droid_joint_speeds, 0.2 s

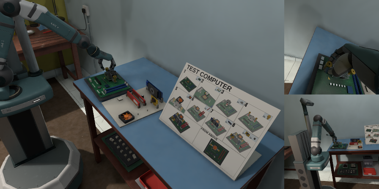R joints -79 18 116 8 17, 140 538 68, -16 7 -98, 41 91 0, 26, tips 15 26 124, 21 68 125, 4 67 125. Torso joints 491. Base. Camera 1206 -12 735, -64 49 -59, 61 79 0

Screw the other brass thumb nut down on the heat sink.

[-0.01, 0.01, -0.02, 0.03, -0.20, 0.73, 0.000, 0.000, 0.000, 0.000, -0.005, 0.000, 0.000, 0.002, 0.005, 0.000, 0.000, 0.000, 0.00]
